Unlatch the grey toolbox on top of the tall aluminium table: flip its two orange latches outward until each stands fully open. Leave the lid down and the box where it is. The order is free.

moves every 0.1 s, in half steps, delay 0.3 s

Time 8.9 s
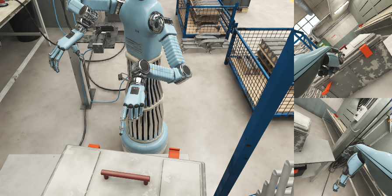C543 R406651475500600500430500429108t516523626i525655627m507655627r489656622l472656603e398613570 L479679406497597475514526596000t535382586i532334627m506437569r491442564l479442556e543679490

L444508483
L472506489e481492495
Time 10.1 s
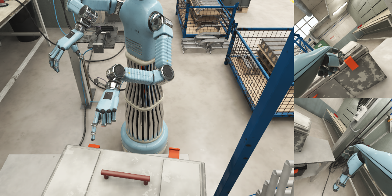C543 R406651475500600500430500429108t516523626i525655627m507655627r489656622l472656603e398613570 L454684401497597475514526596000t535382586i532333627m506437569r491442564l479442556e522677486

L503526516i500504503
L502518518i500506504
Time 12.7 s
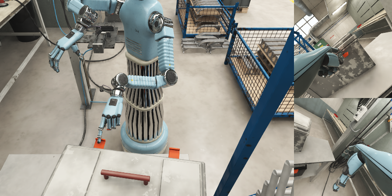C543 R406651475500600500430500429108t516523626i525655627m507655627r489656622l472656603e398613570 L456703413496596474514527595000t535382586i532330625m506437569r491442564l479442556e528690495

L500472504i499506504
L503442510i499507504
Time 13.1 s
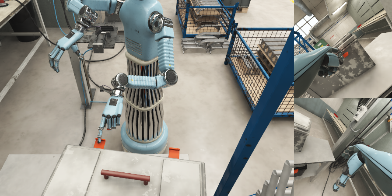C543 R406651475500600500430500429108t516523626i525655627m507655627r489656622l472656603e398613570 L456702413496596474514526595000t535382586i532330625m506437569r491442564l479442556e528690495

L540442536e538482491
L552456543i500496498
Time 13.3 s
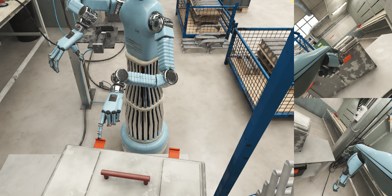C543 R406651475500600500430500429108t516523626i525655627m507655627r489656622l472656603e398613570 L456695415496597474514526595000t535382586i531336629m506437569r491442564l479442556e528688494

L560466546
L562474547
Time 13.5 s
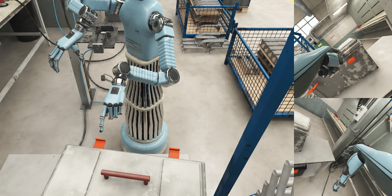C543 R406651475500600500430500429108t516523626i525655627m507655627r489656622l472656603e398613570 L459688418496596474514526595000t535382586i532336629m506437569r491442564l479442556e530686492

L552482539
L538488529
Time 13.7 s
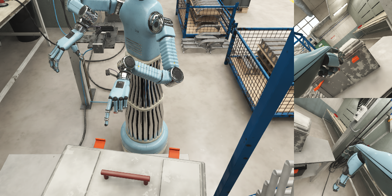C543 R406651475500600500430500429108t516523626i525655627m507655627r489656622l472656603e398613570 L466683423496596474514526595000t535382586i532334627m506437569r491442564l479442556e536685492

L522494515
hold
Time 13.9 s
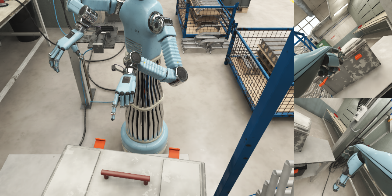C543 R406651475500600500430500429108t516523626i525655627m507655627r489656622l472656603e398613570 L472681428496596474514527595000t535382586i532333627m506437569r491442564l479442556e542685494

hold
hold
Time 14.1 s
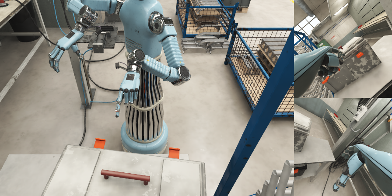C543 R406651475500600500430500429108t516523626i525655627m507655627r489656622l472656603e398613570 L476680431496596474515526595000t535382586i532333627m506437569r491442564l479442556e546685496

hold
hold
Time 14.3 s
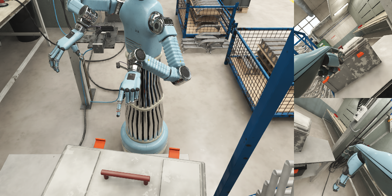C543 R406651475500600500430500429108t516523626i525655627m507655627r489656622l472656603e398613570 L476680431496597474514526595000t535382586i532333627m506437569r491442564l479442556e546685496

hold
hold
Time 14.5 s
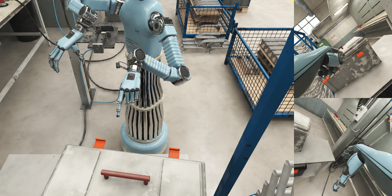C543 R406651475500600500430500429108t516523626i525655627m507655627r489656622l472656603e398613570 L476680431496597474514526596000t535382586i532333627m506437569r491442564l479442556e546685496

hold
hold
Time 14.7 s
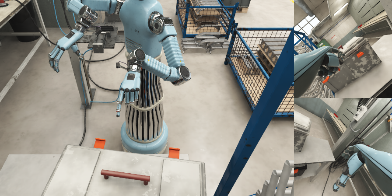C543 R406651475500600500430500429108t516523626i525655627m507655627r489656622l472656603e398613570 L476680431496597474514526596000t535382586i532333627m506437569r491442564l479442556e546685496

hold
hold
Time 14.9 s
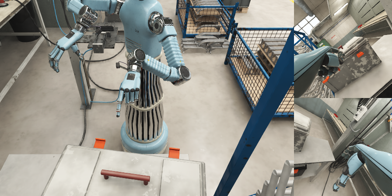C543 R406651475500600500430500429108t516523626i525655627m507655627r489656622l472656603e398613570 L476680431496597474514526596000t535382586i532333627m506437569r491442564l479442556e546685496

hold
hold
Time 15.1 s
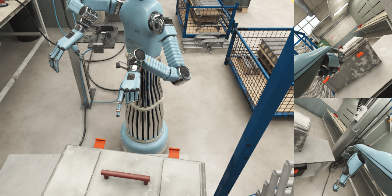C543 R406651475500600500430500429108t516523626i525655627m507655627r489656622l472656603e398613570 L476680431496597474514526596000t535382586i532333627m506437569r491442564l479442556e546685496

done
